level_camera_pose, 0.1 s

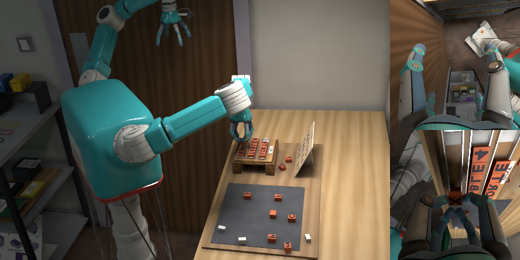R 72 963 1570, -8 96 -27, 48 -20 -85, 19, tips 0 -22 123, 24 0 123, 0 11 118, -10 0 118. L -165 674 1963, 0 100 0, 44 0 -90, 126, tips 0 73 123, 73 0 123, 0 -73 123, -73 0 123. Base. Camera 1092, -5 50 87, 99 11 0
R518741642492596473548480415019t500500500i500500500m500500500r500500500 L459669741500600500544500410126t500500500i500500500m500500500r500500500 B500500500

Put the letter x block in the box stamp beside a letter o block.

R519743644493596472551479417006t500506498i491501497m500502501r498500501 L459668740
